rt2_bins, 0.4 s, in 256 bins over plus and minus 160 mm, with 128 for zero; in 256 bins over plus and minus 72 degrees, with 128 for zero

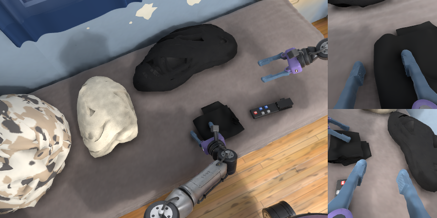R 649 -269 182, 35 74 -57, 91 -42 0, 60. L 578 27 23, 82 -4 -57, 0 -100 7, 72. Camera 331 257 953, 40 -12 -91, -41 -91 -6

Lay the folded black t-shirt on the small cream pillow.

0 128 128 128 128 128 128 101 128 121 122 127 128 128 134
